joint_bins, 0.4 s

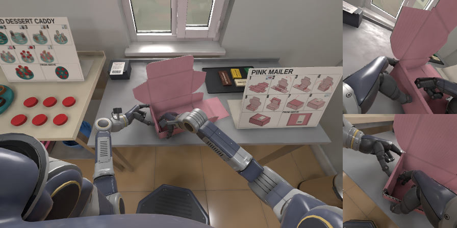R joints 18 30 -72 89 28 -61 35, 416 101 799, -22 26 -94, 87 48 -7, 69, tips 15 5 124, 29 89 125, 7 88 125, -9 40 66, -21 39 60. L joints -5 -1 32 87 67 -66 -5, 475 179 816, 18 -89 -42, -97 -24 9, 96, tips 17 8 123, 24 -107 124, 6 -106 126, -10 -40 66, -22 -39 60. Torso joints 580. Base. Head 10 57. Camera 102 13 1429, 54 10 -84, 18 -98 0

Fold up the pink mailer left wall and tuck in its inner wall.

126 130 129 126 130 129 127 180 127 129 128 125 127 128 128 128 128 128 128 128 128 128 128 127 123 126 134 127 132 135 255 126 128 128 128 128 128 128 128 128 128 128 128 128 128 128 128 128 128 128 128 128
